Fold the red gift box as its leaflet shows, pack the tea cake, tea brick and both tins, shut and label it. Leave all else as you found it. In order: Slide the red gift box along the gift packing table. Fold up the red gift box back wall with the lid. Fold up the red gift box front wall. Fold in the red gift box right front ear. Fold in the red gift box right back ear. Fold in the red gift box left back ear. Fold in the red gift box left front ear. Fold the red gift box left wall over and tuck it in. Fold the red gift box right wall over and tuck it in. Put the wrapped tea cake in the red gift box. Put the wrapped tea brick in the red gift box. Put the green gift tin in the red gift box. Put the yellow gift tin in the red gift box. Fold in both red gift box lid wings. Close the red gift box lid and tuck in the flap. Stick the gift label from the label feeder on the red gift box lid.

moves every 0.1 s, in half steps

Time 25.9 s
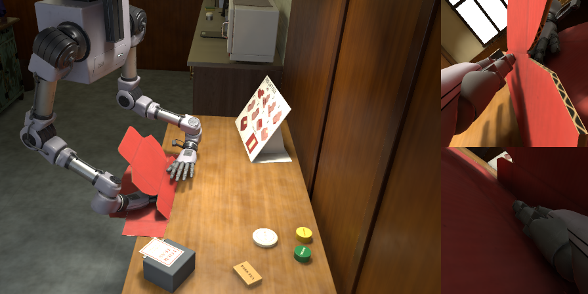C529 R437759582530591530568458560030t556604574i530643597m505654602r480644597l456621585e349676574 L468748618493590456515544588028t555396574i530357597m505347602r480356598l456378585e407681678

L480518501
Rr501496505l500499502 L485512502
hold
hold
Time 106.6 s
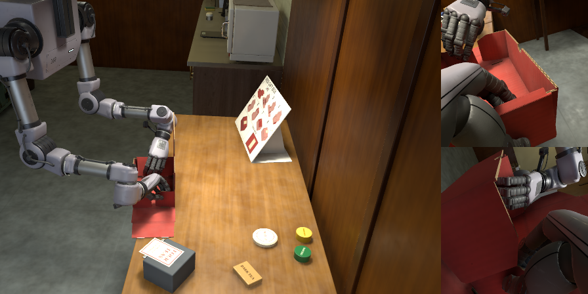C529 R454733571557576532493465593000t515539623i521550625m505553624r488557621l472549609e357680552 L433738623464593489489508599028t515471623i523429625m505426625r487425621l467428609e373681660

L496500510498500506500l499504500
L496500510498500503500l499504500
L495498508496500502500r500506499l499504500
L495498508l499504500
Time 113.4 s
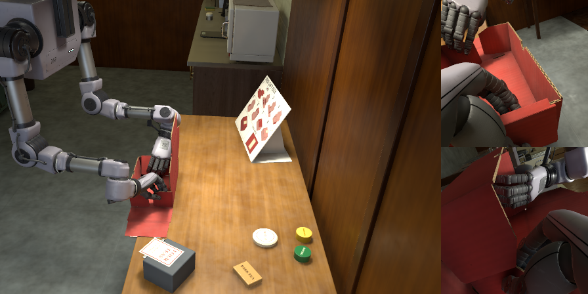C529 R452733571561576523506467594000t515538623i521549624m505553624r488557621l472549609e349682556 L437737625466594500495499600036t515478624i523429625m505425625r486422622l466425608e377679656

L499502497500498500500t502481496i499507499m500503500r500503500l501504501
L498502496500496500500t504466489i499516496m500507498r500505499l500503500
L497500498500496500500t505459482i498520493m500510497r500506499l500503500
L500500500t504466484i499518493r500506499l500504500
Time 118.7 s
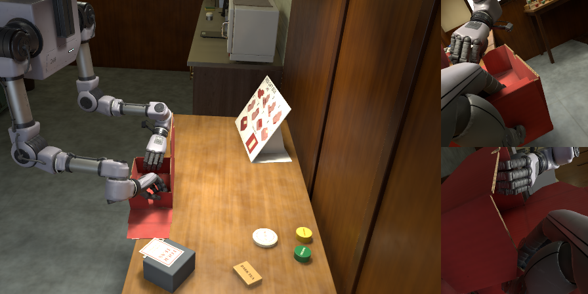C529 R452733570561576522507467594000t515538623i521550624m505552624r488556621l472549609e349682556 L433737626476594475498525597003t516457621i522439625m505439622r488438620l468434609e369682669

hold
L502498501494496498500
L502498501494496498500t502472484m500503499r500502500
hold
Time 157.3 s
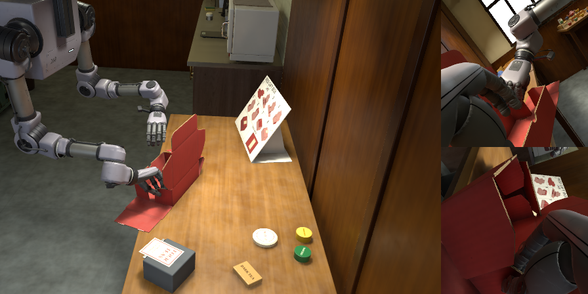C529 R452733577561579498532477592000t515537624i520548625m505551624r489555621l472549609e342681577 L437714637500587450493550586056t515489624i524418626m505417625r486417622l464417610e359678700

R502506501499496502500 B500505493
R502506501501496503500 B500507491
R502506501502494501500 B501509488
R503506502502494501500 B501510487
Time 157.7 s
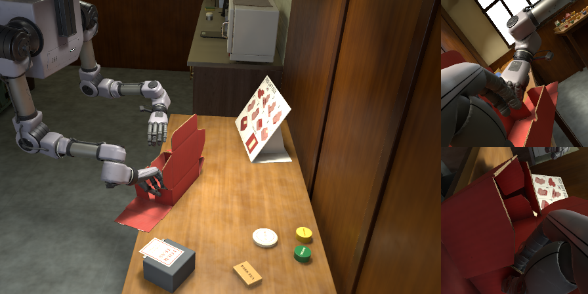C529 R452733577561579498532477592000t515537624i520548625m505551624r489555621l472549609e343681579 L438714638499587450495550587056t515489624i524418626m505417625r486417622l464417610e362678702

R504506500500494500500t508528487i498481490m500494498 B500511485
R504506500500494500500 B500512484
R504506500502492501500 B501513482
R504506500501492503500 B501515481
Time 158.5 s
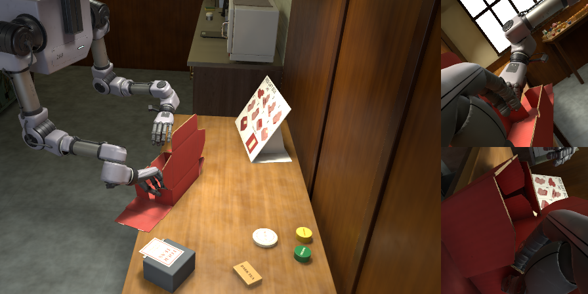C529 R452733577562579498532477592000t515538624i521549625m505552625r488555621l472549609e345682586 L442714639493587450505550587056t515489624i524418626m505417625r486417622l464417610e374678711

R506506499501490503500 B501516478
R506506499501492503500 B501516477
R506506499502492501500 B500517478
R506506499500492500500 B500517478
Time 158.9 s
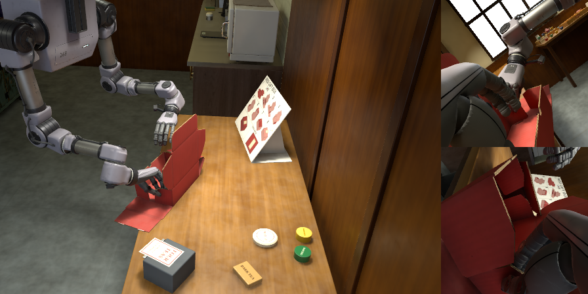C529 R452733576561579498532477592000t515538624i521549625m505552625r488556621l472549609e347682590 L445714639490587451511550586056t515489624i524418626m505417625r486417622l464417610e382678715

R503506499499492502500 B501516479
R503506499501492503500 B501515479
R503506499502492501500 B501515480
R503506499502492501500 B501514482
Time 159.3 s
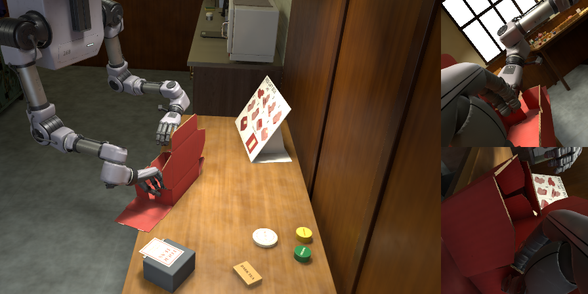C529 R452733576562579498532477592000t515538624i521549625m505552625r488556621l472549609e350681593 L448714639487587452516550585056t515489624i524418626m505417625r486417622l464417610e390678719

R503506499501492503500t506527488i498479490m500493496 B501513483
R503506499501494503500 B500511485
R501506498500496500500 B500510486
R501506498500496500500 B500509488
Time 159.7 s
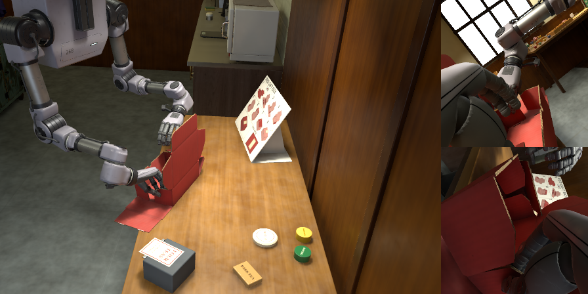C529 R452733576562579498533477592000t515537624i520548625m505552624r488556621l472549609e351681596 L450714639485587452520550584056t515489624i524418626m505417625r486417622l464417610e395678722

R500506500502496501500 B501508490
R500506500501496503500 B500506492
B500505494
B500503496
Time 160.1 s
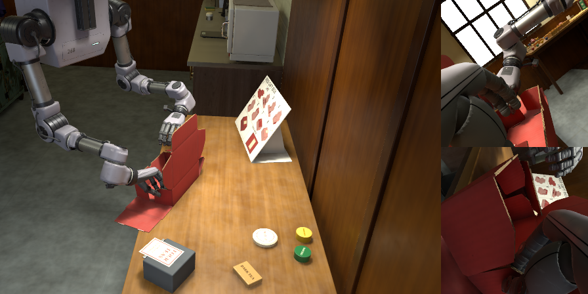C529 R452733576561579498533477592000t514537624i520548625m505552624r488556621l472549609e353681598 L451714639484587453522550584056t515489624i524418626m505417625r486417622l464417610e399678724

hold
hold
hold
hold
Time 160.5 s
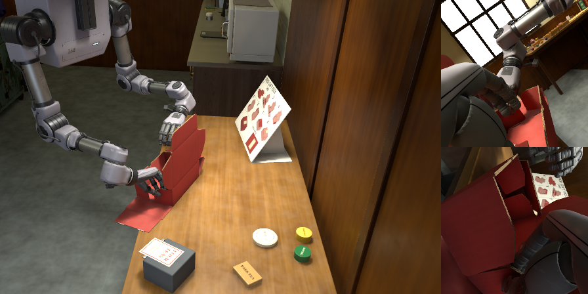C529 R452733576561579498533477592000t514537624i520548625m505552624r488556621l472549609e353681598 L451714639484587453522550584056t515489624i524418626m505417625r486417622l464417610e399678724

R499500502500500500500 L516506508500502500500
L535512515500504500500
L551516521500504500500
L554518523497506501500
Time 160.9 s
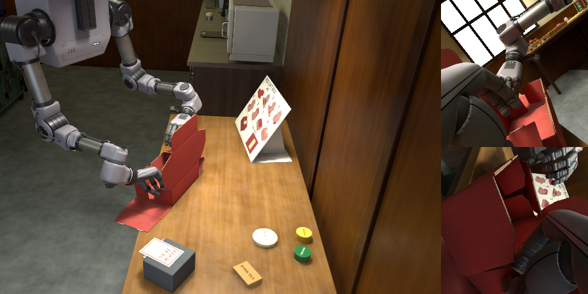C529 R452733576561579497533478592000t515537624i520548625m505552624r488556621l472549609e353681598 L457717642482587453524550583056t515489624i524418626m505417625r486417622l464417610e406677725

L542520524487504501500
L524520522476500504500
R500502500 L511522524469498508500
L506524520466498509500
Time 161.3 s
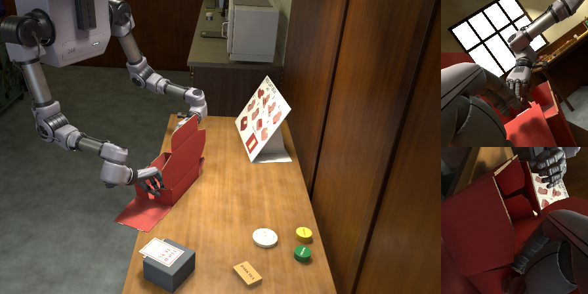C529 R452733576561579497533478592000t515537624i520548625m505552624r488556621l472549609e353681598 L463721647478576438522566572056t515489624i524418626m505417625r486417622l464417610e414674727

L502526508468498506500
L496528495473498504500
L490520482485498505500
L488506474
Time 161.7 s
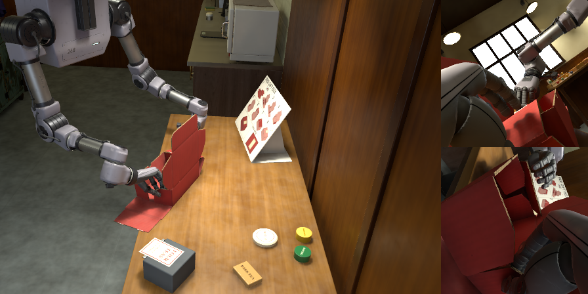C529 R452733576561579497533478592000t515537624i520548625m505552624r488556621l472549609e353681598 L462725645477564426519577561056t515489624i524418626m505417625r486417622l464417610e417675723

L486494470506500499500
L487490465514502497500
L483492463520502494500
L484496461523500493500t500499500
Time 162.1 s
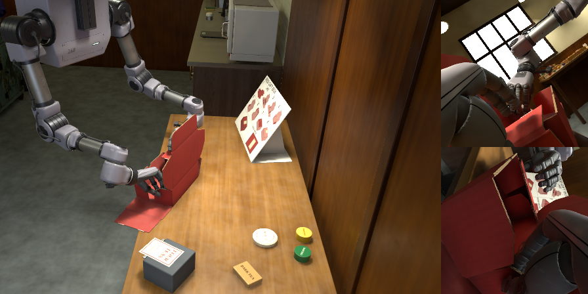C529 R452733576561579497533478592000t515537624i520548625m505552624r488556621l472549609e353681598 L459724638479572434522569569057t515489624i524418626m505417625r486417622l464417610e412677720

L487508468528504494500
L493518477532508494500
L497522482535508497500
L497522486537506498500t500498500
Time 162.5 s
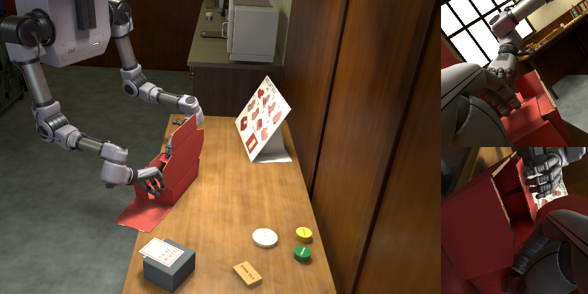C529 R452733576561579497533478592000t515537624i520548625m505552624r488556621l472549609e353681598 L458728634478586454527550582057t515490624i524418626m505417625r486417622l464417610e409680711

L497522486539506499500
L498524489539506499500
L498520492534504498500m500502500
L499516494529502499500t500501500
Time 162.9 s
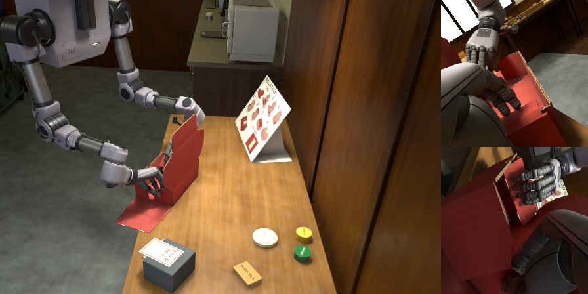C529 R452733576561579497533478592000t515537624i520548625m505552624r488556621l472549609e353681598 L458732632478595478530528591056t515488624i524418626m505417625r486417622l464417610e407681698

L499510497519502500500
L498504499
Lm500501500
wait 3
Rt507528487i498480489 L499502502
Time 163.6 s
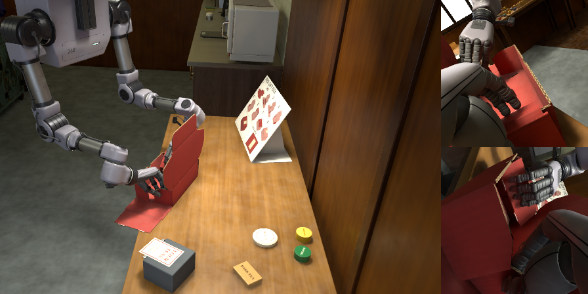C529 R452733576561579497533478592000t515537624i520548625m505552624r488556621l472549609e353681598 L458733632478596484531522592056t515489624i524418626m505417625r486417622l464417610e407681694

Rr500499500 Lm500502500
hold
L499502502m500502501
hold
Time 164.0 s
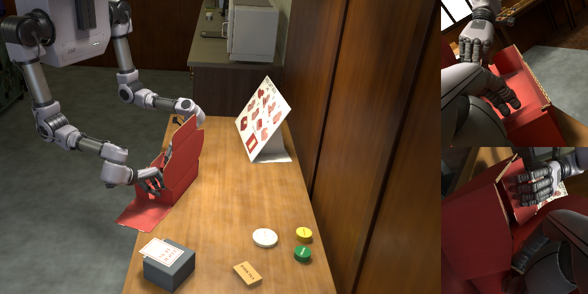C529 R452733576561579497533478592000t515537624i521548625m505552624r488556622l472549609e353681598 L458733632478596484531522592056t515489624i524418626m505418626r486417622l464417610e407681694

hold
hold
L497504501509498501500t500496500i500503500m500501499r500503500l500502500
L496508500518496502500t500495500i500505500r500505500l501503500
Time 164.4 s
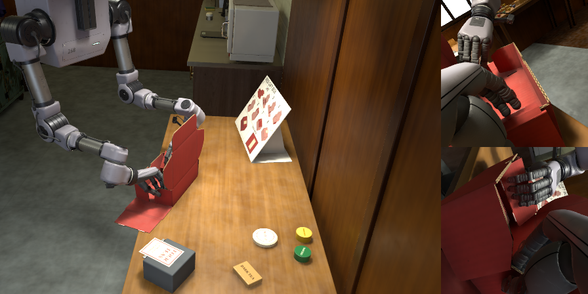C529 R452733576561579497533478592000t515537624i521548625m505552624r488556622l472549609e353681598 L457734633478597488530519594054t515487624i524419626m505418626r486418622l465419610e406681694

L494508498521496501500t500495500l501503500
L494508501521500501500t500495500i500505500r500499500l501503500
L496506502518502502500t500496500i500505500l501503500
L496506502517500504500t500496500i500505500l501503500
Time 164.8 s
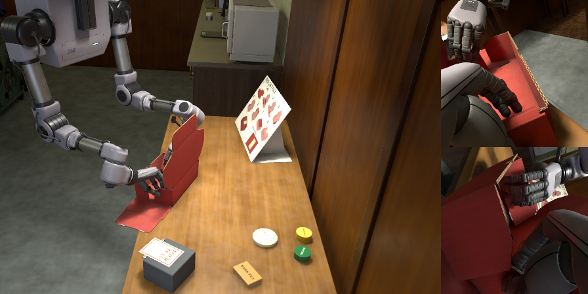C529 R452733576561579497533478592000t515537624i521548625m505552624r488556622l472549609e353681598 L457735633477597499529508595046t515482624i523424626m505419625r486419622l465422610e406681687

L496506502515500502500t500497500i500501500l501503500
L496504502512500503500t500497500i500499500l501503500
L498502503509500501500t500497500l500499500
L500504504509500501500t500497500
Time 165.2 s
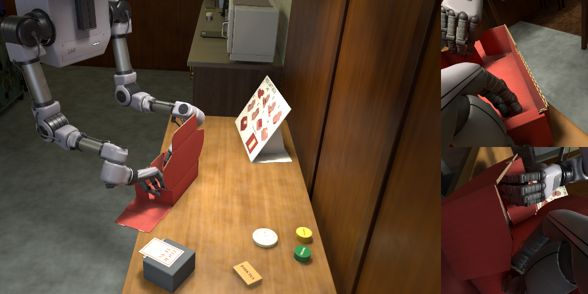C529 R452733576561579497533478592000t515537624i521548625m505552624r488556622l472549609e353681598 L456736634475596508529500596042t515479624i523425626m505419625r486418622l466424610e406680684

L500504507508500503500t500497500
L501502506506500502500t500497500l500499500
L503502507504500500500t500497500l500499500
L503502507t500497500l500499500
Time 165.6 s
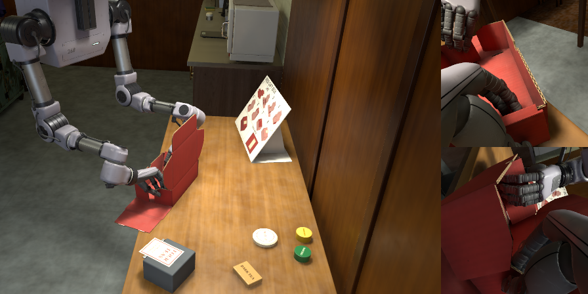C529 R452733576561579497533478592000t515537624i521548625m505552624r488556622l472549609e353681598 L456737635474596513529495596038t515475624i523424626m505419625r486418622l465421610e406680683

L502502508t500497500
L500502507t500497500l500499500
L501500506t500497500
hold
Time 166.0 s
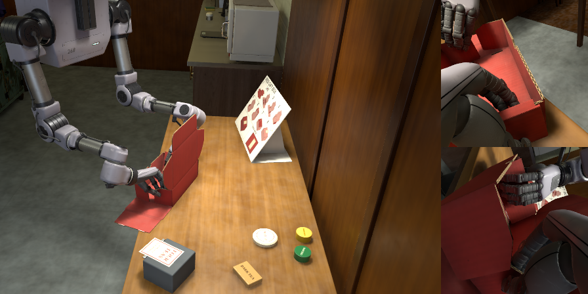C529 R452733576561579497533478592000t515537624i521548625m505552624r488556622l472549609e353681598 L457737636474596513529495596035t515471624i523424626m505419625r486418622l465420610e407680684

L501500503t500497500l500499500
hold
Lt500498500
L499500502t500498500
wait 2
Lt500498500
hold
L499500502494500501500t501489496i499508498m500504499r500502500
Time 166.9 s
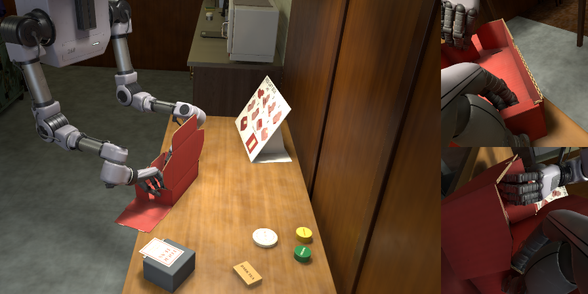C529 R452733576561579497533478592000t515537624i521548625m505552624r488556622l472549609e353681598 L457737636474596513529495596031t515467624i523424626m505419625r486418622l465419610e407680684

L499500502482502505500t502478491i499515497m500507499r500503500l500501500
L498500503470502509500t503473487i499517496m500508498r500504500
Rt506527488i498478489m500494497r500496498 L500500504465500511500t502476489i499514497m500506499r500505500l500501500
L502500504465498511500t502481490i499511497m500504499r500505499l500502500
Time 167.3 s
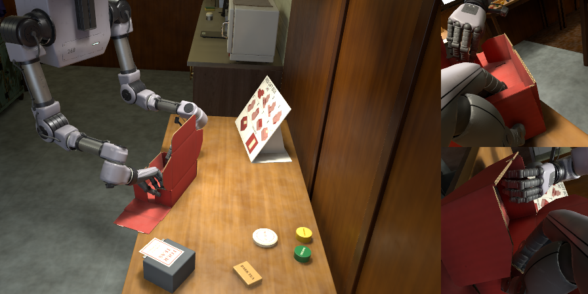C529 R452733576561579497533478592000t515538624i521549625m505551624r489554621l472549609e353681598 L456737637469595496530514594009t517456620i522436623m505427623r486422622l465419609e410681692

L504498505467498510500t502478488i499510497m500504500r500506499l500504500
L507496504473496509500t503475486r500506499
L506496502481496507500t503471484i499513496m500507499l501505501
L506496499488494504500r500504500l501506501
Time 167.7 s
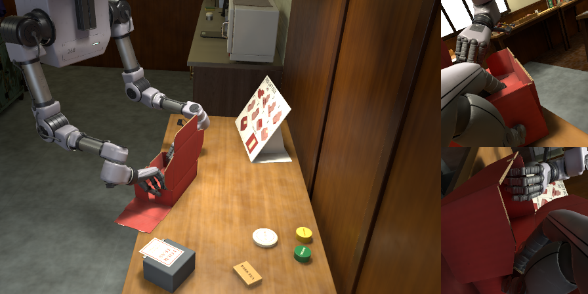C529 R452732576561579497533478592000t515537624i520548625m505551624r489554621l472549609e353681598 L456737637463591481531531590006t517457621i522438624m505434623r487429620l465419609e414680698

L504498498t502472485i499512496m500504499r500503500l501505501
L501500498493492503500t501477488i499509497m500499500l500503500
L502498497t500482492i500505498m500496501r500502500
L504498498t499487495i500503499m500495502
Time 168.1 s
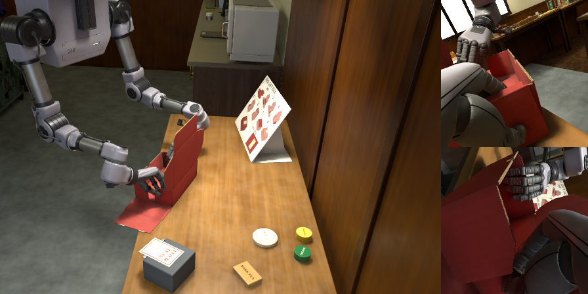C529 R452732576561579497533478592000t515537624i520548625m505551624r489554621l472549609e353681598 L456737637463591480531532590007t516457622i522438624m505433623r487432621l465419609e414680699

Lt499490496i500501499r500500501l501504501
Lt499491497i501500500m500497501r500500501l501505501
Lt499491497l500504501
Lt500489496i500501500r500502500l500502500
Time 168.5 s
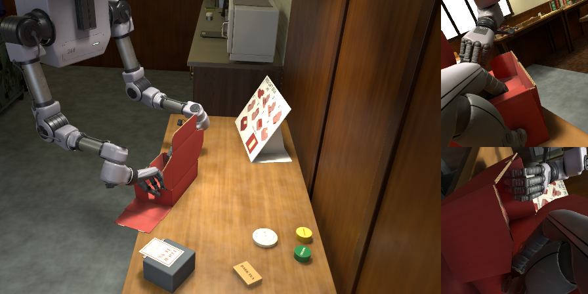C529 R452733576561579497533478592000t515537624i520548625m505551624r489554621l472549609e353681598 L457737637463591479529533590013t515461623i522435625m505430624r487432621l465422609e414680699

Ll499500500
Ll499500500
L500500500496496500500t502478490i500508498m500503499r500503499l499502500
L500498500494496498500t504466481i499515495m500507498r500504499l499503500
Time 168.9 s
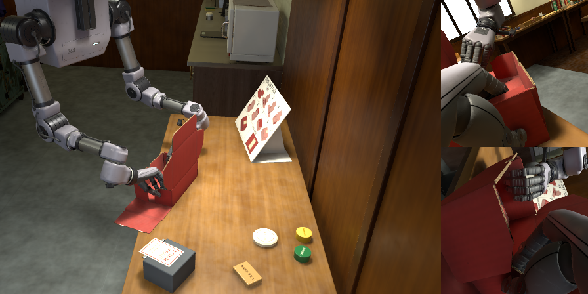C529 R452733576561579497533478592000t515537624i520548625m505551624r489554621l472549609e353681598 L457737637464590477529534590011t515459623i522437624m505431624r488435621l465421609e414680700

L499498502492496497500t505464479i499516494l499504500
L502496501490494496500t505465479i499514494m500506498r500503499l499505501
L502498501489494495500t505466480i499515494m500504499r500503499l499505501
L502498501489494495500l499505501
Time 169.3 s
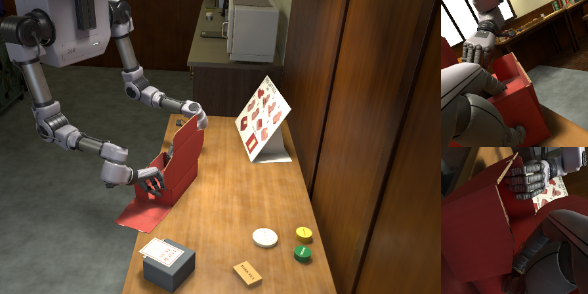C529 R452732576561579497533478592000t515537624i520548625m505551624r489554621l472549609e353681598 L457736637467591474529536588005t515457622i522438624m505436622r488437620l465421609e412680702

L500496500490494496500l499504501
L500496500491494499500l499504500
Ll499504500
Ll499504500
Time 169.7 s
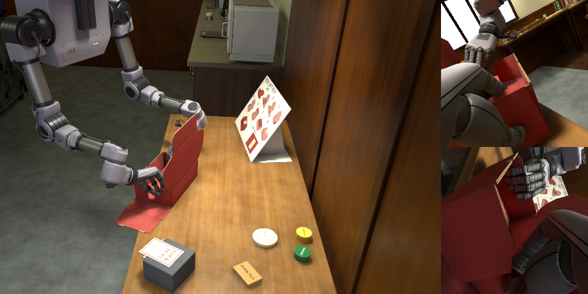C529 R452733576561579497533478592000t515537624i520548625m505551624r489554621l472549609e353681598 L457736638469591471529538588005t515457622i522438624m505437623r488437621l465422608e412680704

Lr500503499l499505501
Ll498505501
Li499515495r500504499l498505501
L500498500l498504500
Ll498504500
Lr500504499l498504500
Ll498504501
L501498498499496502500t505466480m500503498l497504501
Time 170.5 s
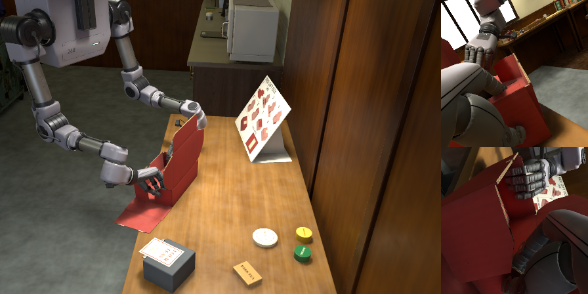C529 R452733576561579497533478592000t515537624i520548625m505551624r489554621l472549609e353681598 L457736638469591471529538588005t515457622i522438624m505437623r488437621l466422609e411680704

L501500498506498502500l497504501
L502502497517500504500l497504500
L502504494524500503500l497503500
L502506494529500507500t506466480i499517494m500505498r500506498l497503500
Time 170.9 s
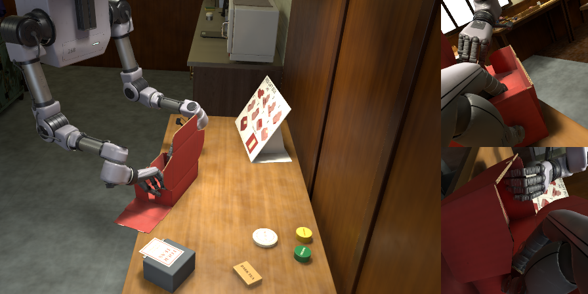C529 R452733576561579497533478592000t515537624i521548625m505551624r489554621l472549609e353681598 L457736638469593482530528591004t514456622i522438624m505436622r488437621l466424609e411680699

Rt506527488i498478488r500499500 L499506494531500508500l496503500
L499506494531500508500l496503500
L499510497526500507500i499516494l496503500
L498510499519500507500l496502500
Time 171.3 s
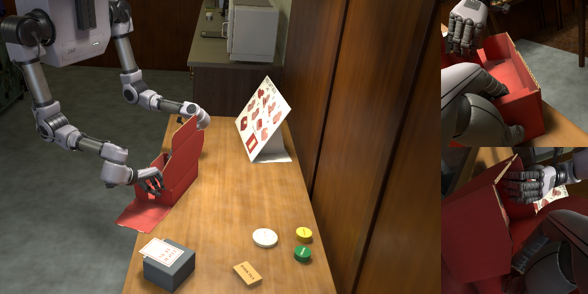C529 R452733576561579497533478592000t515537624i521548625m505551624r489554621l472549609e353681598 L457737637465594501530511595003t514456622i522438624m505437622r488437621l466426609e412680690

Lm500505499l495502500
Ll495501500
Rm500495497r500498499 Ll495501500
Ll494501500
L510532518t506473486i500512496m500503499r500505498l494501500
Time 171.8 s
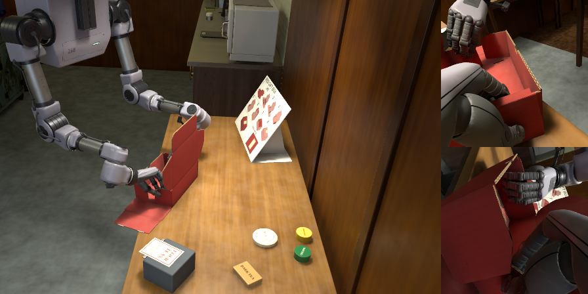C529 R452733576561579497533478592000t515537624i521548625m505551624r489554621l472549609e353681598 L457737637464593503530508595003t514456622i522438624m505437622r488437621l466426608e413680689

L532572547503500502500t505480491i500507498m500501500r500504499l494501500
L552608574t501485493m500499501r500501500l500503501
R501500506500500500500 L501500506500500500500t498489495i499507498m500498501
Rt508527488i498480489r501492497 L488500500497498508500t498488495m500498501
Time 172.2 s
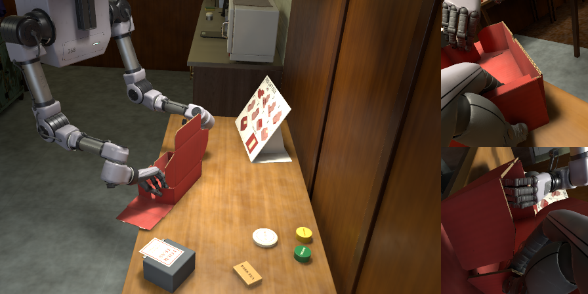C529 R453732575562578497532478592000t513537624i520547624m505553625r488558622l472549609e353681598 L463740639472596503536508593005t519456622i522437625m505434623r488435621l466426609e417679689

hold
L493502500l500501500
hold
Li500506498
